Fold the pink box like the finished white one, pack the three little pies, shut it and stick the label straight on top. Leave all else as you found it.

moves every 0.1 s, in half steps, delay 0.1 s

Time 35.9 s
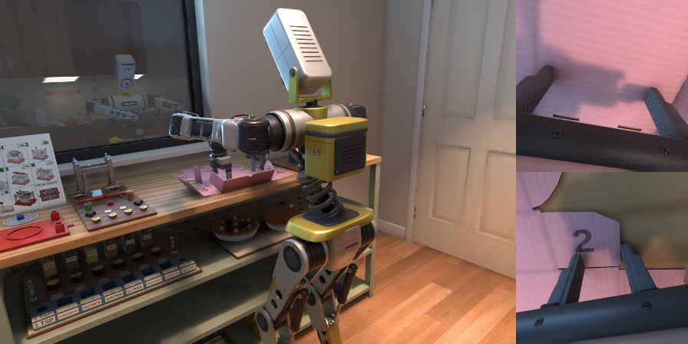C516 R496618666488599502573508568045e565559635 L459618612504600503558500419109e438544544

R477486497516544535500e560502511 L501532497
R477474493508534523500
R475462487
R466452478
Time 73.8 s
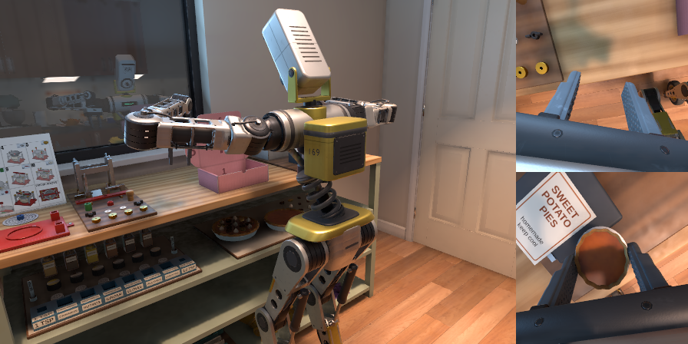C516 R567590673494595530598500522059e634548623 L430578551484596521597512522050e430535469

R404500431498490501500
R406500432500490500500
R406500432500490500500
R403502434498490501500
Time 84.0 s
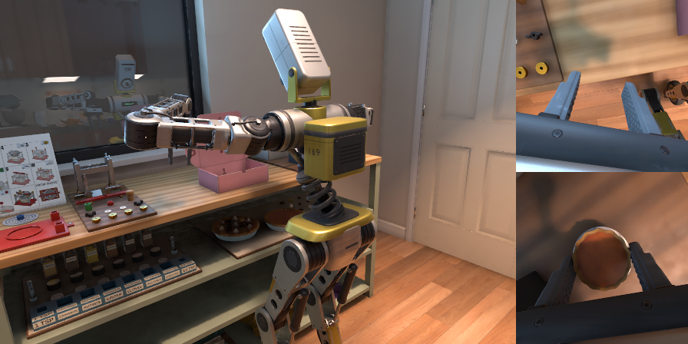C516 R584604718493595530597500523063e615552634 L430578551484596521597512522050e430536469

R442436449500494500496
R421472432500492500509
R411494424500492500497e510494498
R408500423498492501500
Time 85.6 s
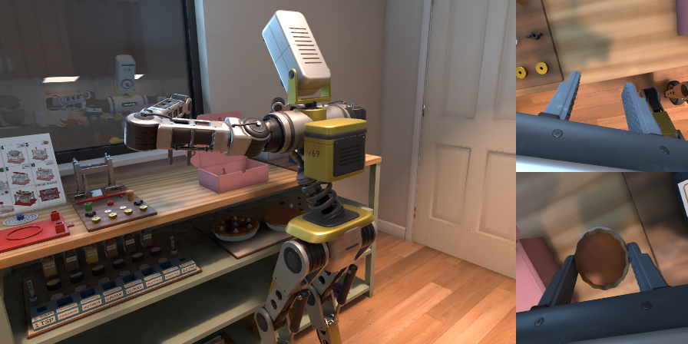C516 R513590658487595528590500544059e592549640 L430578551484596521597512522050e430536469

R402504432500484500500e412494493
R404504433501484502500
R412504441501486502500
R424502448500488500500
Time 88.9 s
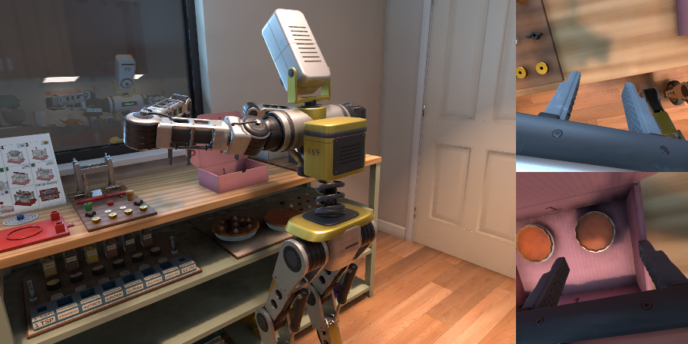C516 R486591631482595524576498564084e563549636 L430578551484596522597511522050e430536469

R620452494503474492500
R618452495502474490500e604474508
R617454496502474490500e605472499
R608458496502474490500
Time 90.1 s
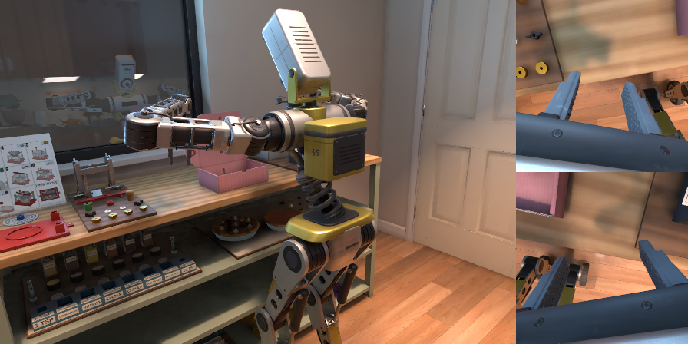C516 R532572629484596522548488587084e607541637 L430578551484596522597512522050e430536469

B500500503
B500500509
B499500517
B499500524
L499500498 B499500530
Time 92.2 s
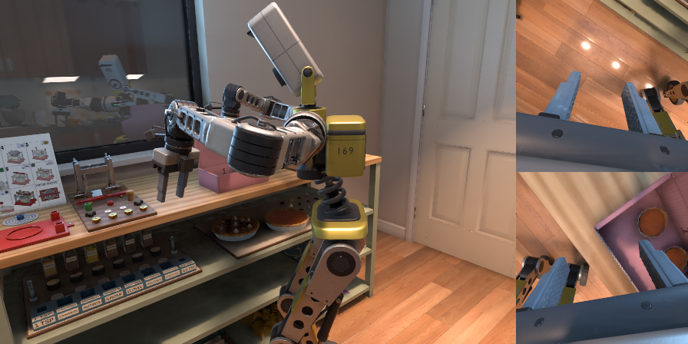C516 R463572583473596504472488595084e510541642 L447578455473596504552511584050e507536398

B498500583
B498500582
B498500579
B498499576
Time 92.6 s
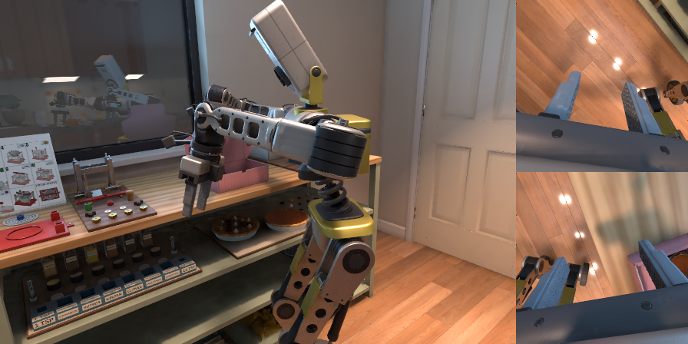C516 R451572559473596497449488585084e482541627 L468578431473596497530511595050e540536391

B498499573
B499500569
B499500565
B499500561
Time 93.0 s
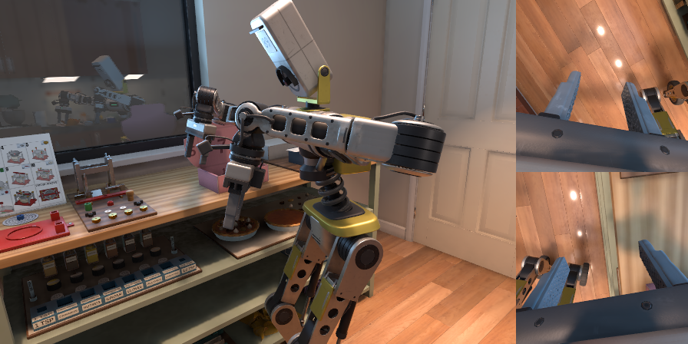C516 R446572536474596491431488572084e461541609 L491578415474596491508512599050e570536391

B498500556
R501500502 B498500550
B499500544
L498500501 B500500538
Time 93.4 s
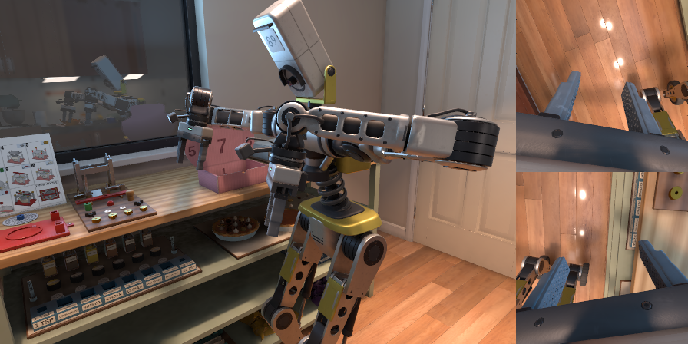C516 R446572517476596487420488559084e447541593 L510578406476596487491511599050e592536396

B499500532
B499500525
R501500502 B499500518
L498500501 B500500512
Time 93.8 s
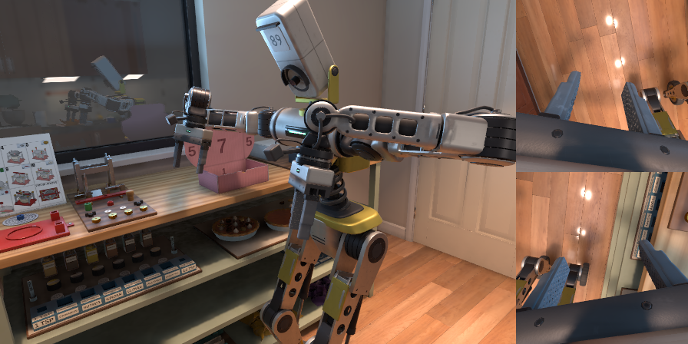C516 R447572507478596484415488551084e441541582 L522578403478596484481511597050e605536401

R499500503
B496500501
B489500500
B480500500
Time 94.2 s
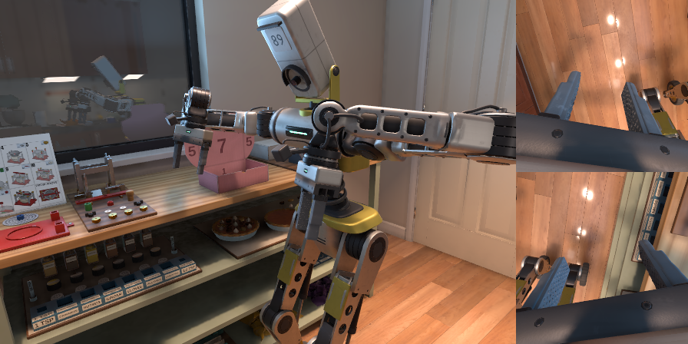C516 R447573505478596484414488549084e440541580 L525578402478596484479511597050e608536402

B471500500
B463500500
B456500500
B449500500
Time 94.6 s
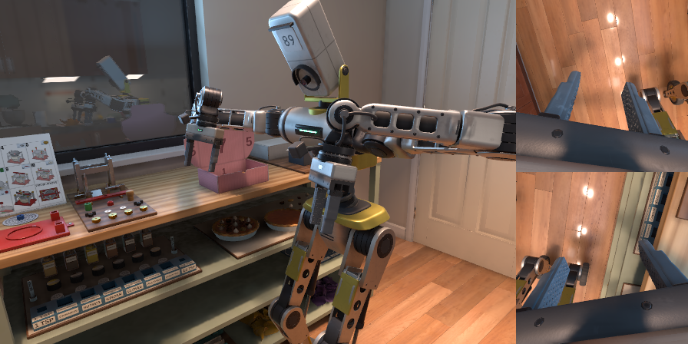C516 R457572512478596484413488549084e450541587 L534578409479596484479511597050e617536409

B443500500
B439500500
B435500500
B432500501
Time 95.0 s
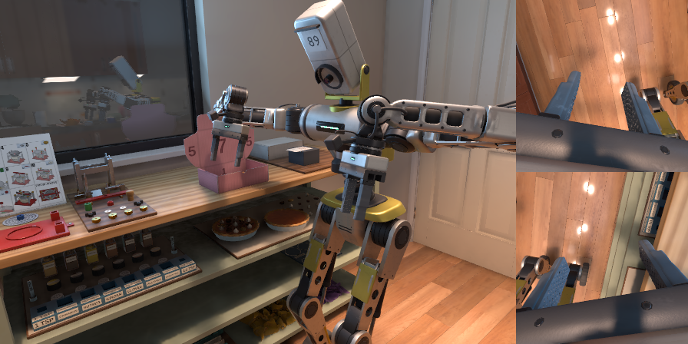C516 R476572526478596484414488549084e469541601 L554578423478596484479512597050e636536423

B430500501
B430500500
B431500500
B432500500
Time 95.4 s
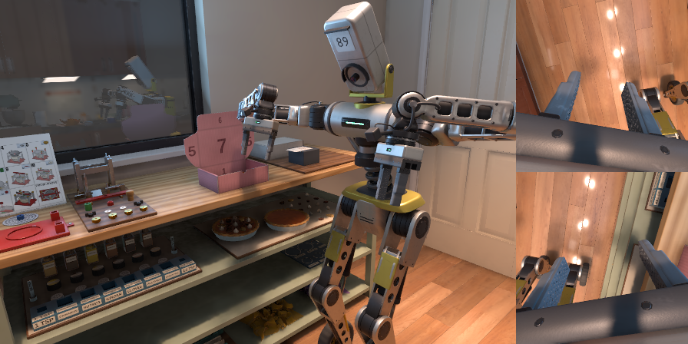C516 R501572544478596484413488549084e493541619 L578578441478596484479512597050e661536441

B434500500
B438500500
B443500500
B449500500
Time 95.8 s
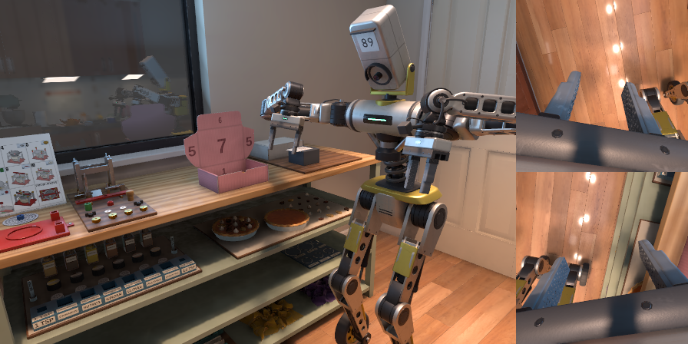C516 R524572561478596484413488549084e517541636 L602578459478596484479512597050e684536458

B455500500
B462500501
B470500501
B479500500
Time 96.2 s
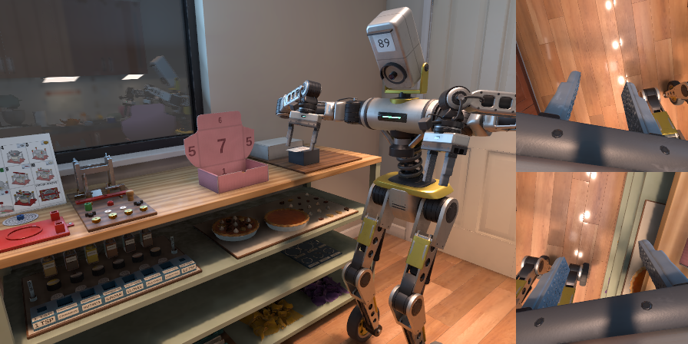C516 R540572573478596484413488549084e533541648 L618578471478596484479512597050e701536470

B487500499
hold
hold
hold
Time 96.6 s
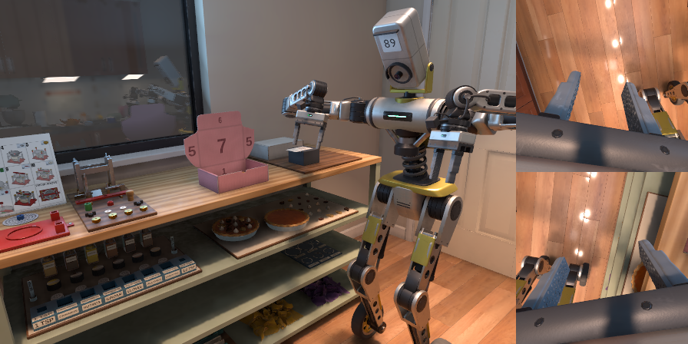C516 R546572577478596484413488549084e538541652 L623578474478596484479512597050e706536474

hold
hold
R498500525500502500500
R493500553500506500500
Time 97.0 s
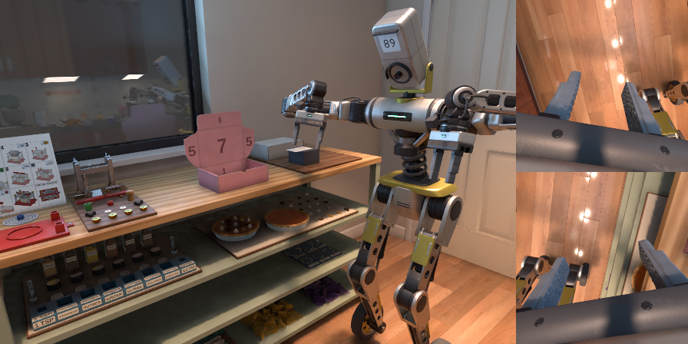C516 R545572577478596484413488549084e538541652 L623578474478596484479512597050e705536474

R490498586499508498500
R487496609499510498500
R487498622499512498500
R485498629499512498500
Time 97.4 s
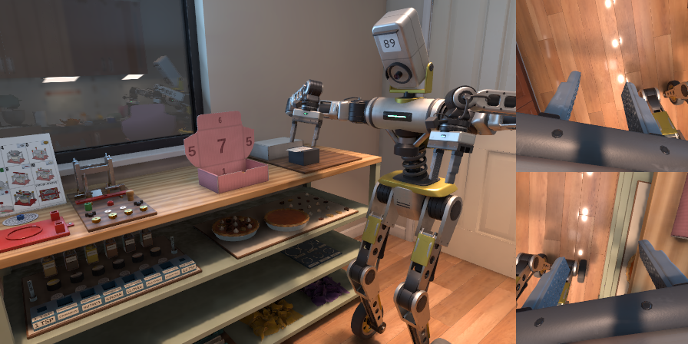C516 R543572594478596484416489554084e546543670 L623578474478596484479511597050e705536474

R485498629499512498500
R486498631499514498500
R484498632501514497500e624512576
R484496632501512497500e617518555
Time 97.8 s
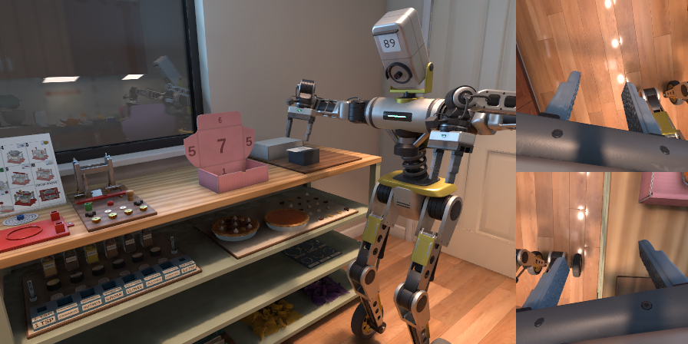C516 R540572622477596485421491561084e571544695 L623578474478596484479511597050e706536474

R484498630499512498500e611520538
R484498632500514500500e599518526
R484498632502514499500e587508518
R484498630501512497500e576488512
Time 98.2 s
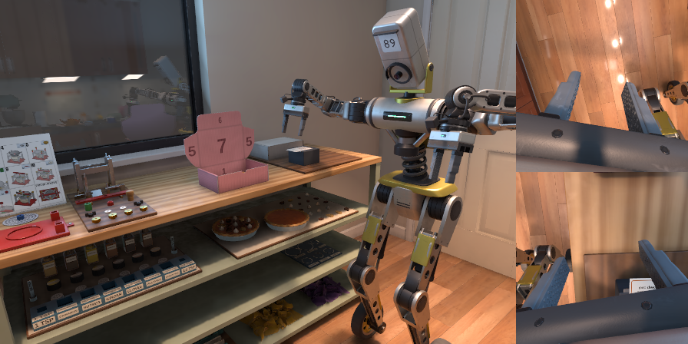C516 R537571650477596486427493568084e595549704 L623578474478596484479512597050e705536474

R484496630499512498500e562490505
R484496632500514500500e540498502
R486500631502514499500e524500500
R490502629501514497500e513496501
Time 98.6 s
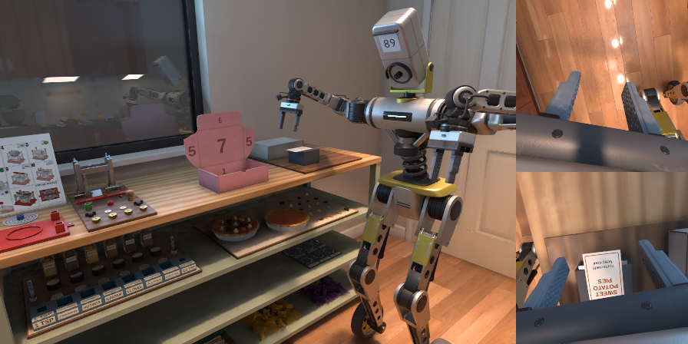C516 R534570679477597488434494575084e609548705 L623578474478596484479512597050e705536474

R505508629501516497500e520496500
R522516628501518497500e528502499
R542524619499518498500e534506498
R555530613499520498500e542508496
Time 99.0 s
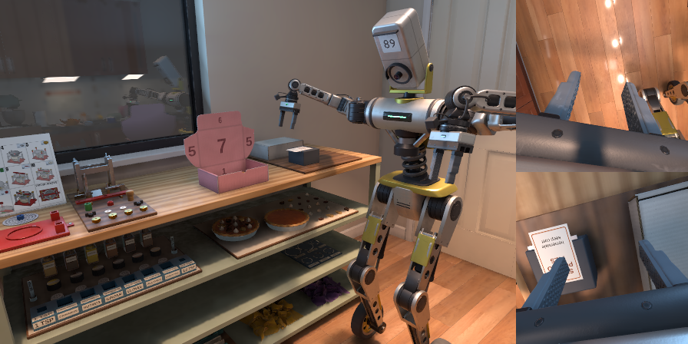C516 R535572707478597490443496582084e613547705 L623578474478596484479511597050e705536474

R561534611501522497500e538508496 Le499506498
R564534609501522497500
R564534609499520498500
R564534609498520496500
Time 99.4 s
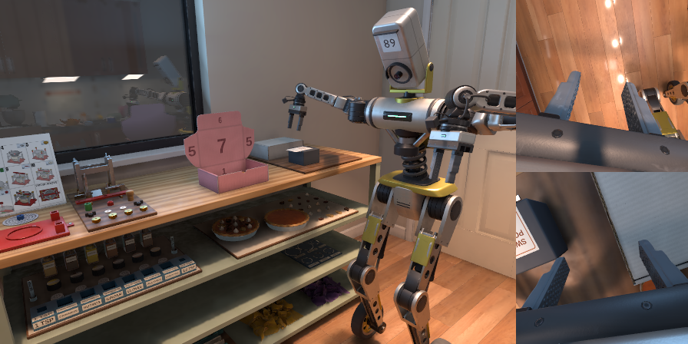C516 R548579731478597492456497590084e621549704 L623578474478596484479511597050e705536474

R562534608500520496500
R561534606500520496500
R554536596499518498500
R542538580501516497500
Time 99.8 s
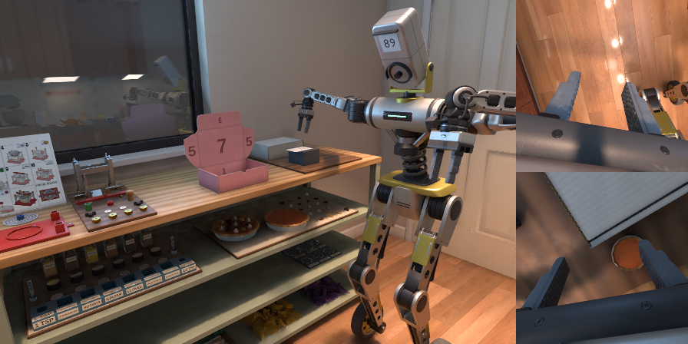C516 R563587755479598494470500595084e620548705 L623578474478596484479511597050e705537474

R521540547501510497500
R502538519
R495524504
hold
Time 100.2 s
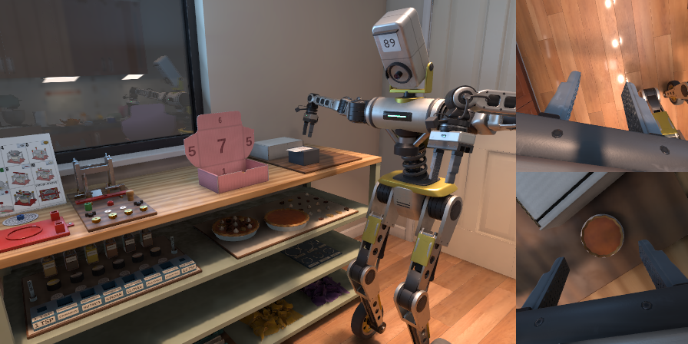C516 R569595766480598494478501597084e613549705 L623578474478596484479511597050e705537474

hold
hold
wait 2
R497500499
hold
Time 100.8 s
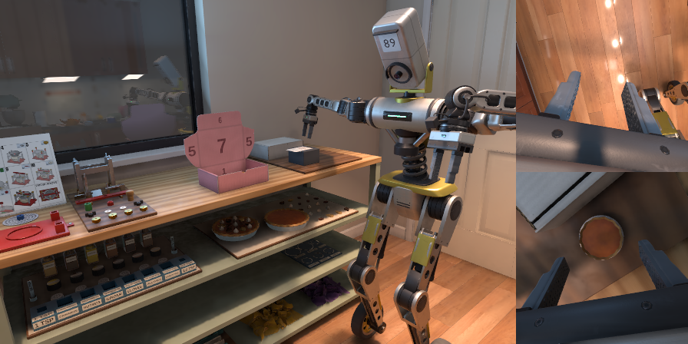C516 R568596766480598495477500597084e613550705 L623578474478596484479512597050e705537474

hold
hold
R497516499500500500497
R497534497
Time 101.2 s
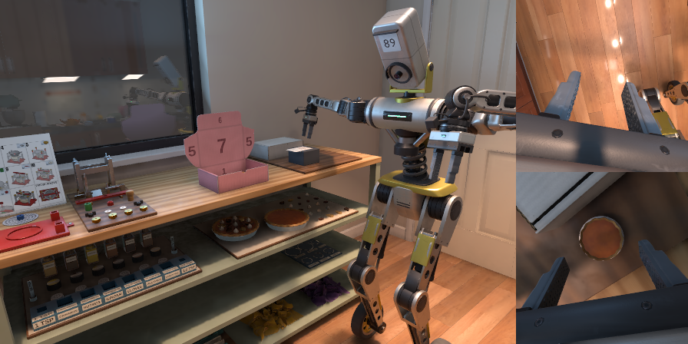C516 R568597766480598495477500597084e613550705 L623578474478596484479512597050e705537474

R494552496
R494562496
R494554496
R495538498
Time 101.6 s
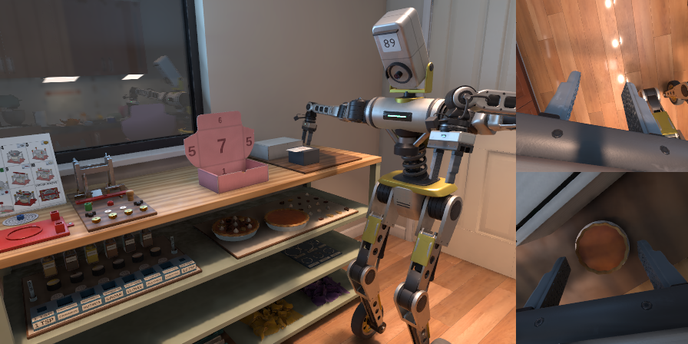C516 R567608765480598495477500597081e613556705 L623578474478596484479512597050e705537474

R496528500
R496524500501500502497
R497514499
R500504500500500500497
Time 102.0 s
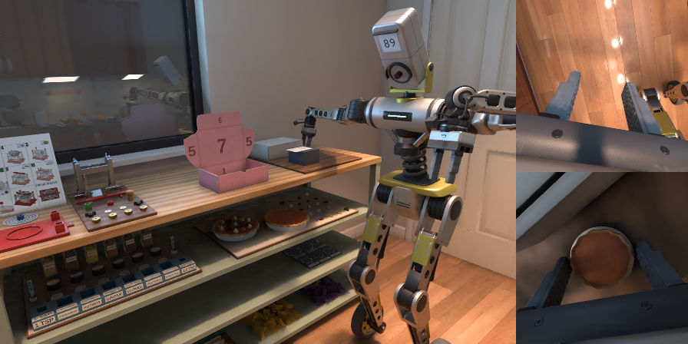C516 R566614765479598495477500597078e612559704 L623578474478596484479512597050e705537474

R500500500
R500500500500500500497
hold
R500500500500500500497
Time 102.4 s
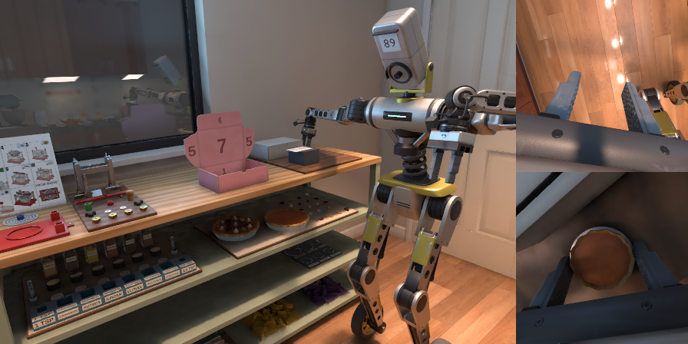C516 R566614765479598495477500597072e612560704 L623578474478596484479512597050e705537474

hold
R500500500500500500497
hold
R500498500
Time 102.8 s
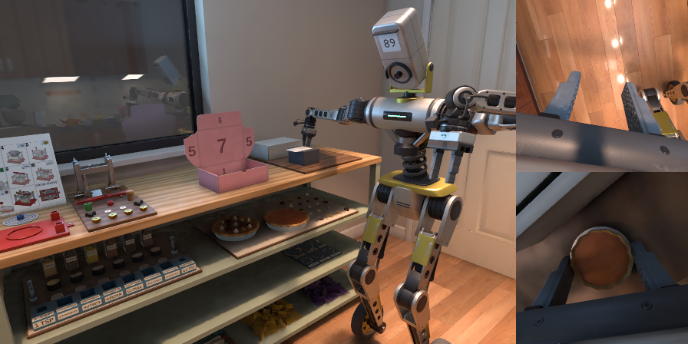C516 R566614765479598495477500597068e612560704 L623578474478596484479512597050e705537474

R500488500
R500472500500500500497
R500448500500500500496
R499424498
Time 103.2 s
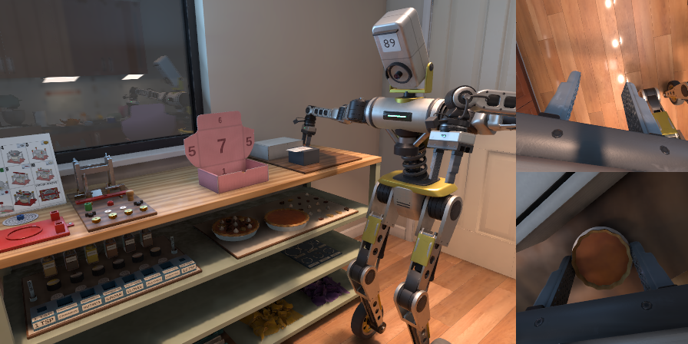C516 R566610765479598495477500597065e612558704 L623578474478596484479512597050e705537474

R497404493500502500500
R491400480500504500500
R481426452500508500497e539476498
R470458424500510500496e550500495
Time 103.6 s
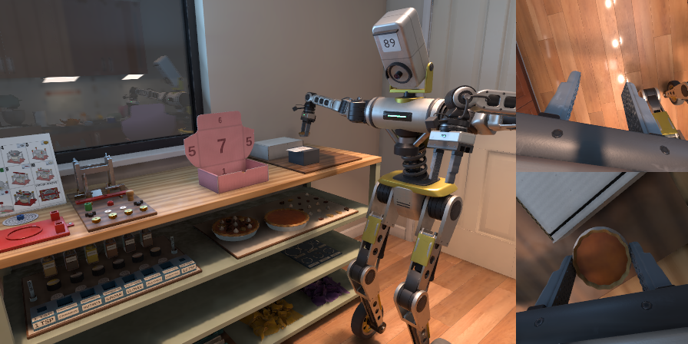C516 R564590761479598496480500598063e615550705 L623578474478596484479512597050e705537474

R461484403500514500500e550512493
R457498394498516501500 Le501494502
R455504391498516501500
R454504391498516501500
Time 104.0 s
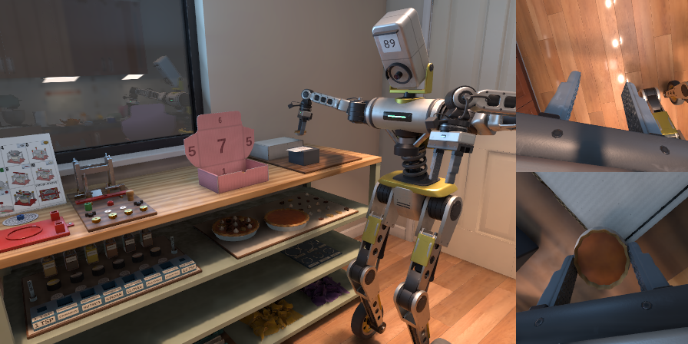C516 R556587741479598499490499599060e625551704 L623578474478596484479512597050e705536474

R454504391498516501500
R455504389498516501500
R455504389498516501500e477510504
R453502390498516501500
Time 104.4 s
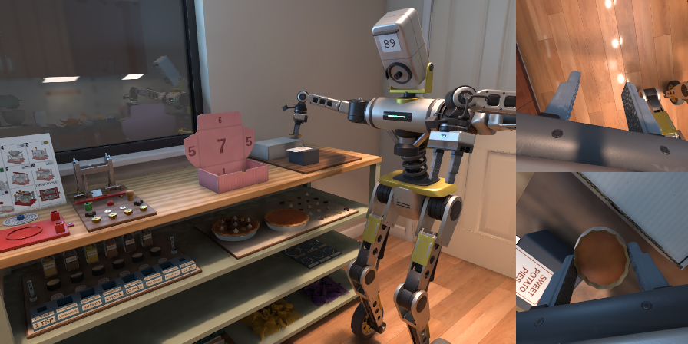C516 R546587717479598501502499600060e626553703 L623578474478596484479512597050e705536474

R454502391498516501500
R455502391498516501500
R456502392498516501500e437496506
R456502392498516501500e427494504
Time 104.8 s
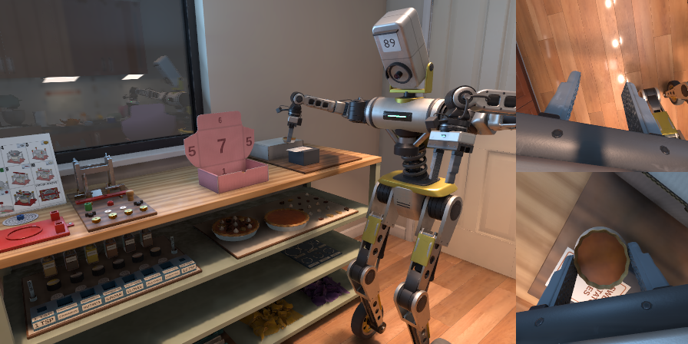C516 R536588693479598503514500599060e618553705 L623578474478596484479512597050e705536474

R454502393500516500500e415492501
R456502392500516500500
R456502392498516501500
R453500394498516501500
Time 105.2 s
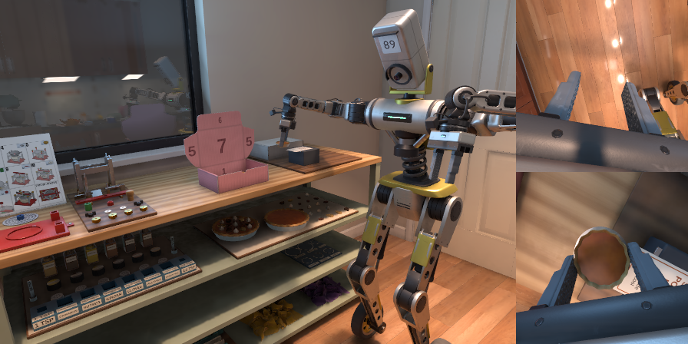C516 R527588670480598506526499597060e600551705 L623578474478596484479512597050e705537474

R446502399498520501500
R433504405498524501500
R422504414500528500500
R415504422500532500500
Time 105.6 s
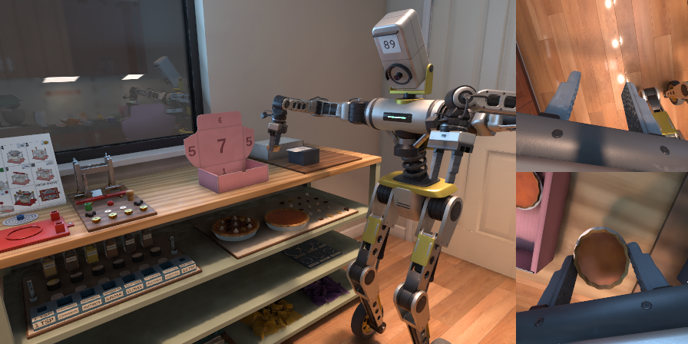C516 R514589649481598509541500591060e576547698 L623578474478596484479512597050e705536474

R412506425498532501500e402490423
R411506428499532503500e414488416
R411506428501532502500e420488409 Le501494502
R411504428501532502500
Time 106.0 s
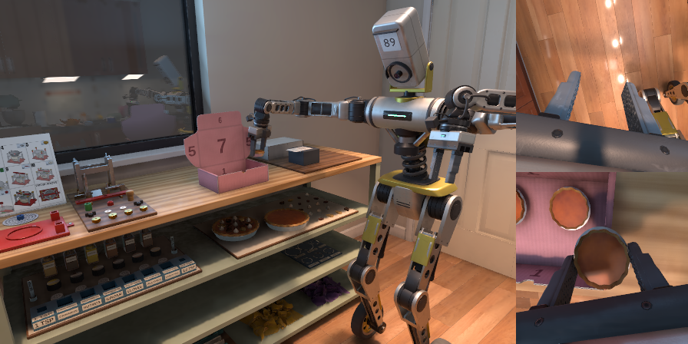C516 R495590633484598513562500579060e554545681 L623578474479596484479512597050e706535474

R416500435499530503500
R428504442498526501500
R445504456501520502500
R460502470501514502500
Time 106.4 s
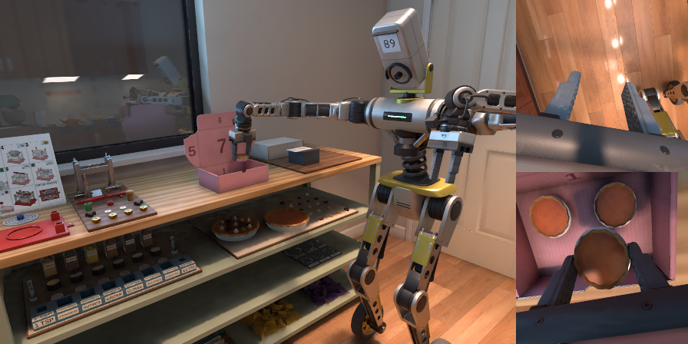C516 R478591619487598516577500564060e540544659 L623578474478596484479512597050e706535474

R476498485
hold
hold
hold
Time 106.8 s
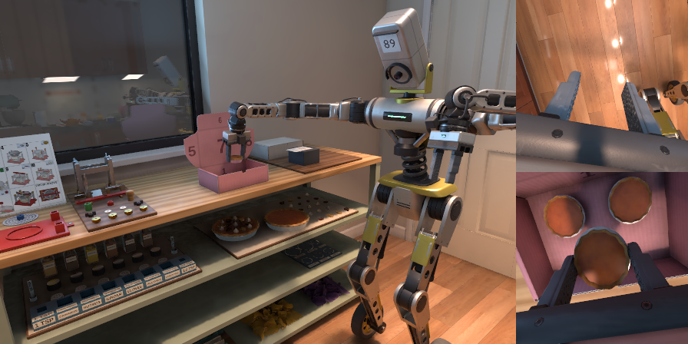C516 R474591616487598517580500560060e538544650 L623578474478596484479512597050e706535474

R500500500
hold
R500514500
R500532500
R498554501
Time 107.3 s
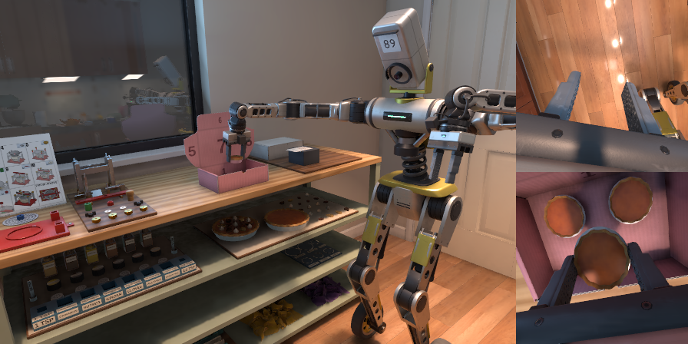C516 R474592616487598517580500560060e538545651 L623578474478596484479512597050e706535474

R498572501
R498574501
R499568498e500518496
R502552499
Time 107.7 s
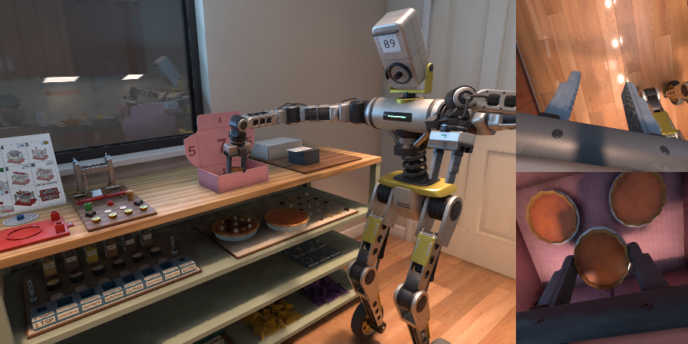C516 R474606616487598517580500560060e538550651 L623578474478596484479512597050e706535474

R500536500
R500524500
R500516500500500500520
R500510500
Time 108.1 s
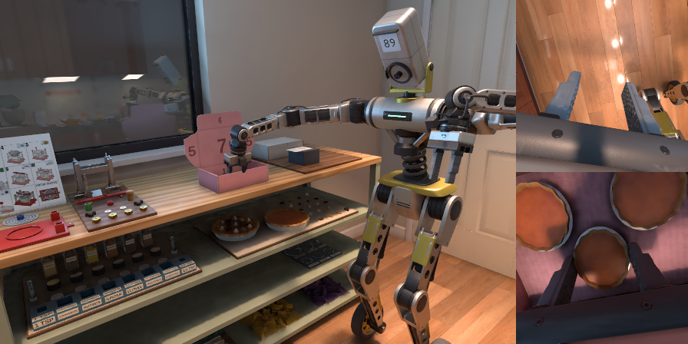C516 R474615615487598517580500560060e537552650 L623578474478596484479512597050e706535474

hold
R500500500
hold
R500490500
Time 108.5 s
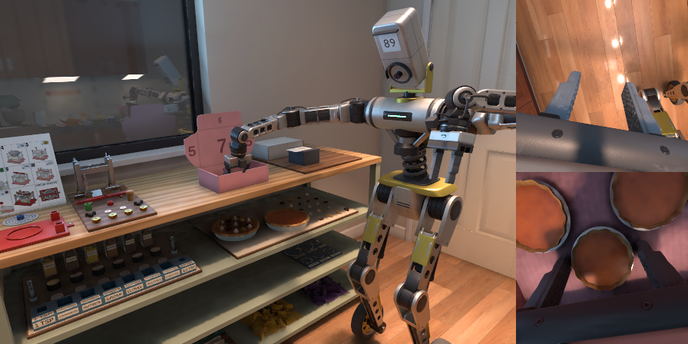C516 R474617615487598517580500560080e537553650 L623578474478596484479512597050e706535474

R500478500
R500456500
R502436499
R505416496
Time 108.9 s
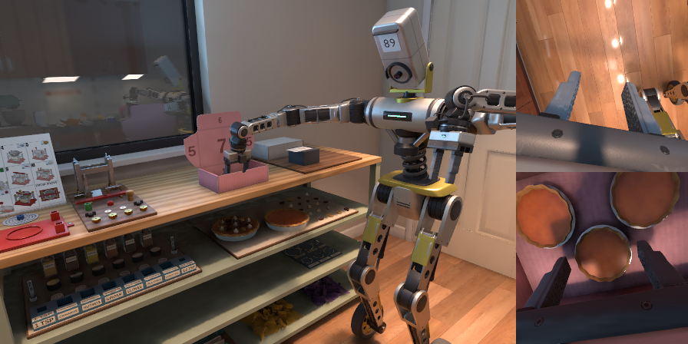C516 R474610615487598517580500560080e538551650 L623578474478596484479512597050e706535474

R510406489500498500497
R537422475502476499496
R569452463504446500500e513480540
R585470455505430502497e516486545
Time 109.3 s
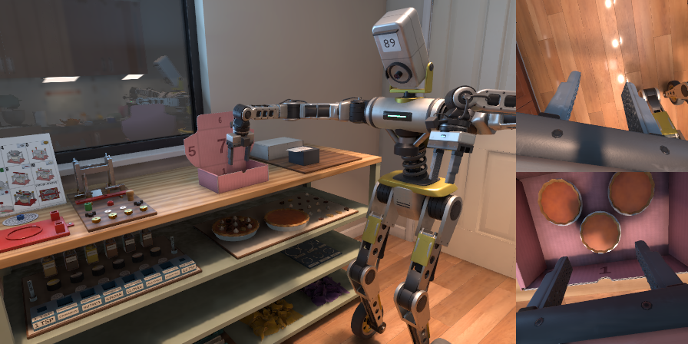C516 R479593611485598516571500570076e538545652 L623578474478596484479512597050e706535474

R591474453505426502500e515490539
R591474453504426500497
R591474453504426500500
R592474450505426502497
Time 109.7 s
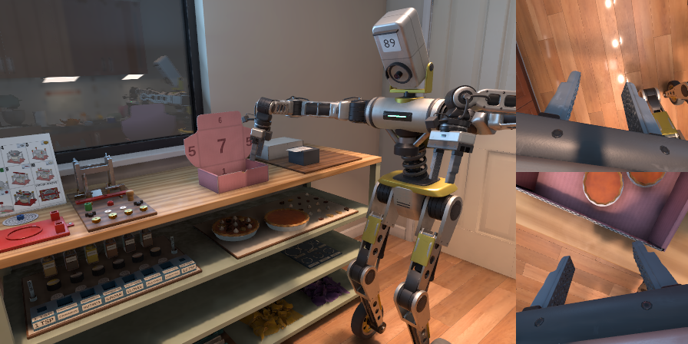C516 R499586601476597508524498597070e541543661 L623578474478596484479512597050e706535474

R592474450505424502500
R592474450506424499497
R594474449506426499500
R594474449504426500497e495480485
